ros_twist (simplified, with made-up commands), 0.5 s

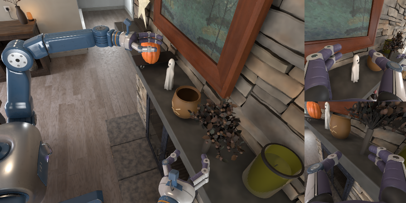R 677 -276 1471, 73 67 -8, 66 -69 29, 65, tips 0 -42 145, 12 41 146, -12 41 146. L 713 135 1634, 82 -57 2, -57 -82 0, 66, tips 0 42 146, 12 -41 147, -12 -41 147. Camera 459 -492 1963, 27 67 -69, 94 -34 4

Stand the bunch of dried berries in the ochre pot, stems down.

right_twist: {linear: {x: 0.053, y: 0.006, z: 0.044}, angular: {x: 0.38, y: 0.19, z: -0.41}}
right_gripper: {position: 0.045}
right_thumb: {thumb_x: 0.000, thumb_y: 0.012, thumb_z: 0.000}
right_index: {index_x: 0.000, index_y: -0.011, index_z: 0.000}
right_middle: {middle_x: 0.000, middle_y: -0.011, middle_z: 0.000}
left_twist: {linear: {x: 0.000, y: 0.000, z: 0.000}, angular: {x: 0.00, y: 0.00, z: 0.00}}
left_gripper: {position: 0.067}
left_thumb: {thumb_x: 0.000, thumb_y: 0.000, thumb_z: 0.000}
left_index: {index_x: 0.000, index_y: 0.000, index_z: 0.000}
left_middle: {middle_x: 0.000, middle_y: 0.000, middle_z: 0.000}
